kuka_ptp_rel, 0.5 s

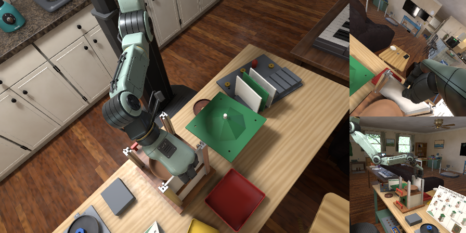R joints 51 35 68 29 -78 -48, 589 -449 310, 1 2 -100, 100 -4 1, 0, tips 20 46 149, 27 66 149, 4 65 149, -16 66 145. Torso joints 826. Base. Camera 770 -559 915, -43 31 -85, 78 60 -18

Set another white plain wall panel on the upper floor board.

PTP_REL {A1 0.00, A2 -0.03, A3 0.07, A4 0.00, A5 -0.03, A6 0.02}
GRIP(12.7)
SET_thumb({thumb_x -1.1, thumb_y -27.3, thumb_z 7.9})
SET_index({index_x -0.1, index_y 17.8, index_z 4.6})
SET_middle({middle_x -1.1, middle_y 15.1, middle_z 4.6})
SET_ring({ring_x 0.0, ring_y 6.1, ring_z 0.0})
